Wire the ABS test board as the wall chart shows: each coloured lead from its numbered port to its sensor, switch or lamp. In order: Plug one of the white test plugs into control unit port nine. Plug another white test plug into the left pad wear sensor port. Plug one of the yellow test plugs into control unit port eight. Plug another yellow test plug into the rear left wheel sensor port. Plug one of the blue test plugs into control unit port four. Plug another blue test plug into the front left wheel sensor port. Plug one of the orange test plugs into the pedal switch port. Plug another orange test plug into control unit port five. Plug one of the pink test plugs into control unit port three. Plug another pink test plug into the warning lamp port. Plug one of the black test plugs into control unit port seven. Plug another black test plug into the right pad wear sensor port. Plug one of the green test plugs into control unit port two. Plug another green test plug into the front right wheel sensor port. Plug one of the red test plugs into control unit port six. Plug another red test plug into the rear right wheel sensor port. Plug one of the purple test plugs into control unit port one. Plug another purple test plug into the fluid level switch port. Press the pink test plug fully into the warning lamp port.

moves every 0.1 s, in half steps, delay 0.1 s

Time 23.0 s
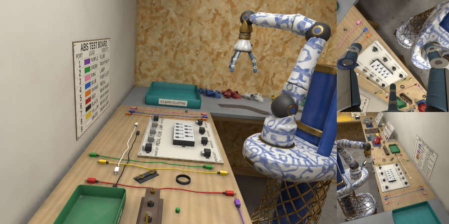C518 R596541577500600501534501406142t500418647i571541647m429541647e659491528

hold
B500499495
B501495483
B502491467
B503487453
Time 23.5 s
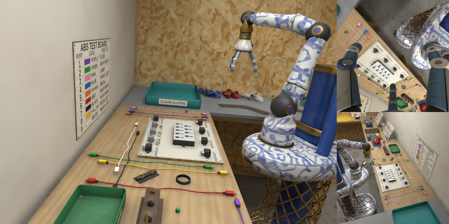C518 R598541582500600501529501404142t500418647i571541647m429541647e659491529

B503484441
B503483434
B504482432
B504482435
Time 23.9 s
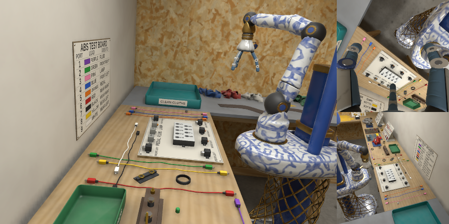C518 R607541597500600501511501401142t500418647i571541647m429541647e657491533

B503484442
B502487453
B502492468
B501496485
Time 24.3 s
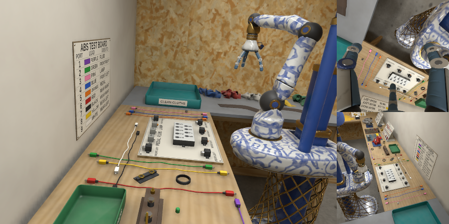C518 R616541607500600501496501400142t500418647i571541647m429541647e656491537

hold
hold
hold
hold
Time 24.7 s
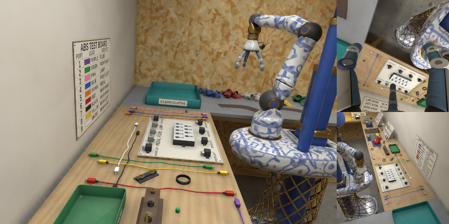C518 R616541608500600501496501400142t500418647i571541647m429541647e656491537

hold
R484506484498510501500t500502500i499499500m501499500
R466514468494522502500t500507500i494497500m506497500
R451518454491532501500t500512500i490494500m510494500
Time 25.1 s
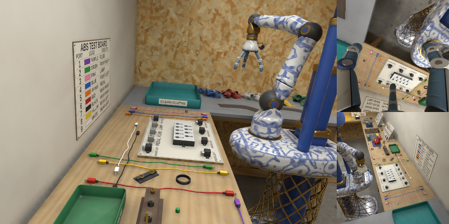C518 R613543604500600499488499401142t500421647i569539647m431539647e656491536

R440524445491540501500t500511500i490495500m510495500
R425530430488548501500t500509499i491495499m509495499
R414534418484554501500t500506500i491495500m509495500
R406536414483560500500t500505500i491494500m509494500
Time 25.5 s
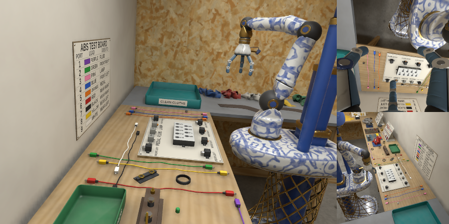C518 R597549589498600491454491411114t500434647i556532647m444532647e652490534

R405536413482562498500t500505500i490494500m510494500
R404536411481562497500t500506500i490494500m510494500
R404538411481560497500t500508500i490494500m510494500
R404538411479560495500t500508500i490494500m510494500
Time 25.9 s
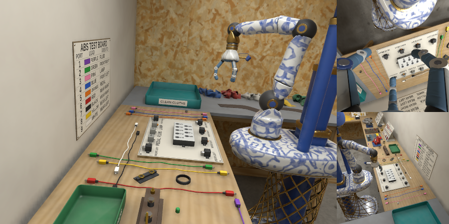C518 R576557570495598481419485443091t500442647i544525647m456525647e645488533

R404538411478560493500t500509500i490494500m510494500
R404538411479560490500t500508500i489494500m511494500
R404538411479560490500t500508500i489494500m511494500
R404538411478560489500t500511500i489494500m511494500
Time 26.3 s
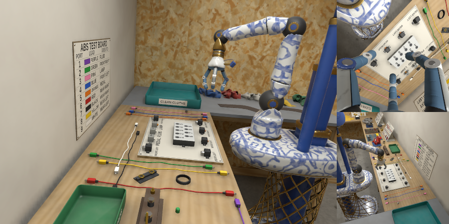C518 R556566550492595470402487486065t500452647i532518647m468518647e633487535

R404536411476558487500t500512500i489494500m511494500
R404536411478558486500t500512500i489494500m511494500
R404538411477558484500t500512500i490494500m510494500
R404538411476556483500t500512500i495497500m505497500
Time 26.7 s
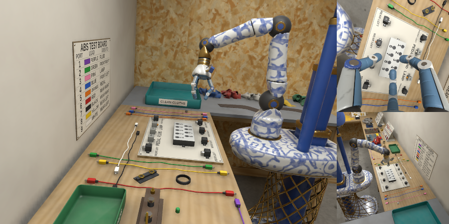C518 R535574530488591459405501531036t500467647i519511647m481511647e616488537

R404538411475556481500t500512500i497498500m503498500
R404538411476556480500t500503499i495497498m505497498
R404538411475554478500t500511495i484491491m516490491
R403538409474552477500t500505500i500500499m500500499
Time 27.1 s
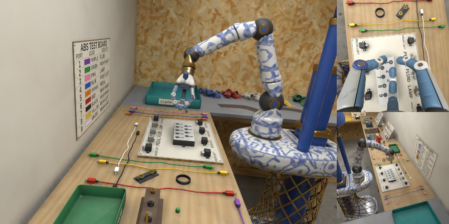C518 R514583510485585450427525564017t500478645i512507645m488507645e597493536

R404538411473552475500t500502501i504502502m496503502
R404538411475552474500t500500502m492505504
R401538410473550472500t500505498i493496497m506496497
R403540409472550471500t500501501i501501501m499501501
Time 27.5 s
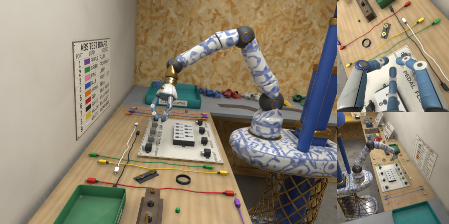C518 R494591490483578440463551578016t500482646i513508646m486508645e577504531

R404540411472550471500t500499501
R406540410472546471500m495503502
R408542413472544471500
R422552423477536474500
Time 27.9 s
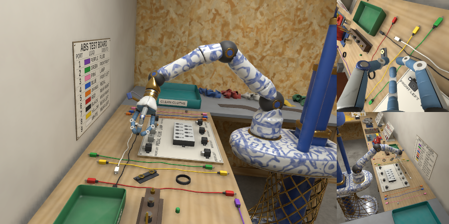C518 R473600471480571432505570571020t500482647i515509647m485509646e560523524

R441560439482526481500
R463564457489516491500i501500500
R481560477
R494546487
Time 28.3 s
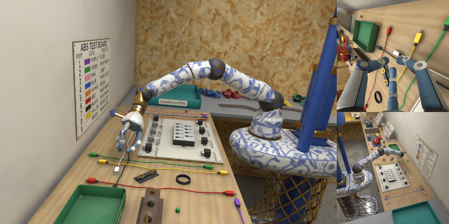C518 R465613461478567429521574564021t500481647i516509647m484509646e552539519

R497530492
R498516497
hold
hold
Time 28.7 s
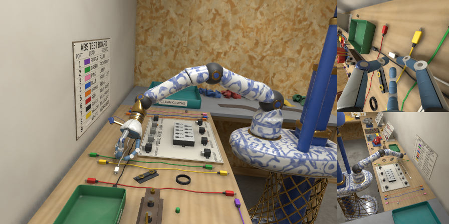C518 R464618460477567429521574564021t500481647i516509647m484509646e551541519

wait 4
R501498502
hold
hold
hold
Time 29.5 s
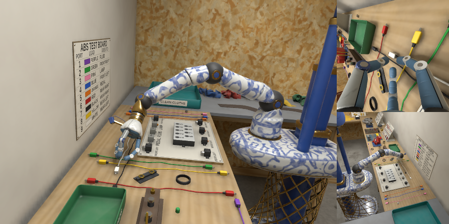C518 R464617460477567429521574564021t500481647i516509647m484509646e551541519

R497506492t500497500i503502500m497501500
R496512483
R497518475
R497522471
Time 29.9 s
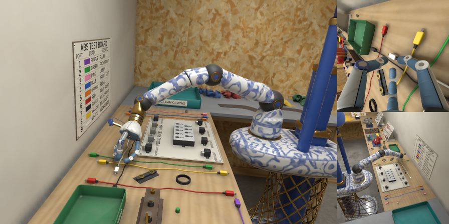C518 R464620457477567429521574564026t500479647i518511647m482510646e550544517

R494524470
R495522475
R495514482
R496506488
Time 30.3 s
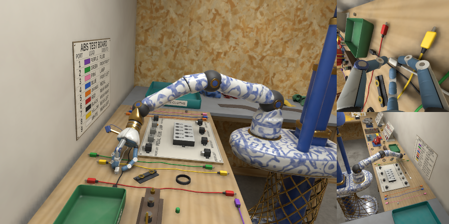C518 R462624451477567429521574564027t500478647i519511647m481510646e549550514

R498504494
Rm500501501
R500502500
Rm499503502
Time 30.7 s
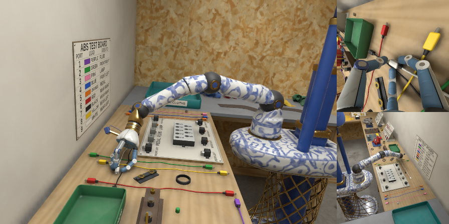C518 R462624451477567429521574564026t500479647i519511647m482509646e549551514

Rm499503501
hold
Rt500504500i496498500m503500501
Rt500505500i495497500m504499501
Rt500505500i495497500
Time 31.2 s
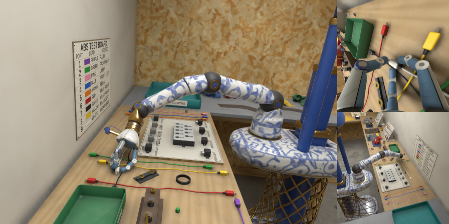C518 R462624451477567429521574564021t500482647i517509647m484508647e549550514

Rt500505500i495497500m505498500
Rt500505500i499500500m501501500
Rt500505500i499500499
Rt500502499i494497498m505499498
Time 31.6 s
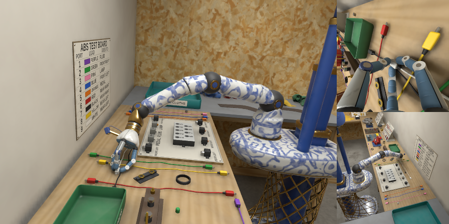C518 R462625451477567429521574564015t500488647i515508648m485506647e549551514

Rt500507496i486492493m514494494
Rt500514491i477487486m523489486
Rt500520487i469484477m531485478
Rt500517489i470485478
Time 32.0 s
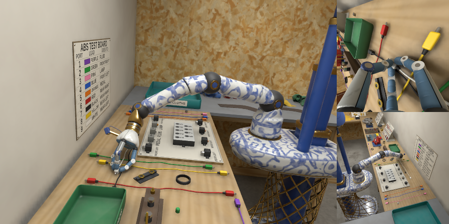C518 R462625451477567429521574564006t500493643i512505646m487503646e549551514

hold
hold
R500476500i472486479
R502450503
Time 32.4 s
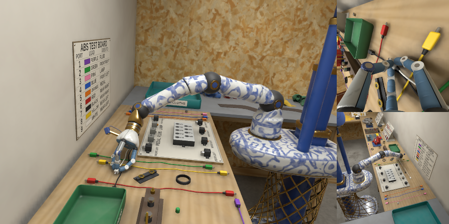C518 R462623451477567429521574564006t500494643i512505646m487502646e549549514

R511430516503494508500
R523422533508484519500
R540424557514472531500e540400526
R556436580521462541500
